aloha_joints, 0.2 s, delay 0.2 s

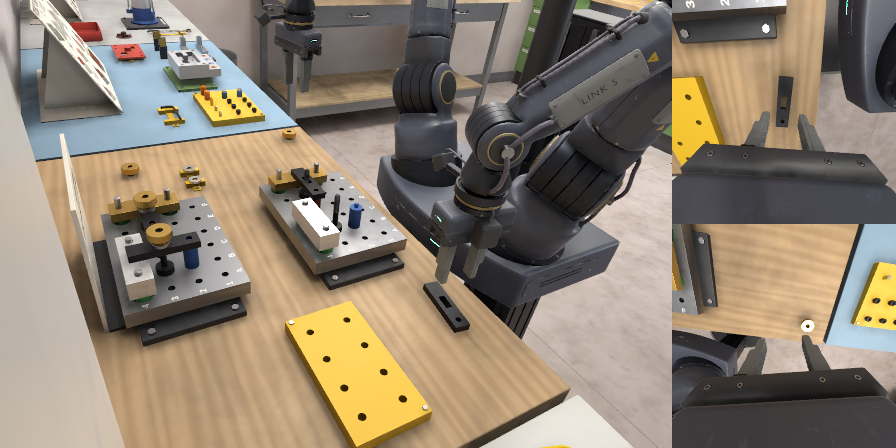R joints -20 -12 -38 116 -28 70 -21, 285 -382 171, 0 0 -100, 22 -98 0, 51. L joints 24 3 31 137 -30 47 -70, 279 214 80, 0 0 -100, -99 14 0, 40. Torso joints 529. Base. Camera 733 600 540, -42 -70 -57, -88 46 8
[0.420, 0.051, 0.538, 2.382, -0.516, 0.826, -1.214, 0.37, -0.354, -0.208, -0.662, 2.017, -0.494, 1.219, -0.369, 0.46, 0.529, 0.000, 0.000, 0.000]

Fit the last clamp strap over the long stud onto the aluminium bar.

[0.408, 0.173, 0.499, 2.426, -0.690, 0.716, -1.056, 0.37, -0.353, -0.208, -0.662, 2.017, -0.495, 1.219, -0.369, 0.46, 0.529, 0.000, 0.000, 0.000]
